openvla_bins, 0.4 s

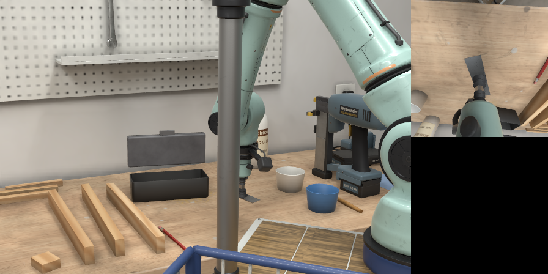R 82 134 1244, 2 95 30, -75 21 -62, 0. Camera 499, 1 -97 -24

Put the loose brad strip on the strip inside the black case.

87 99 155 139 78 109 0
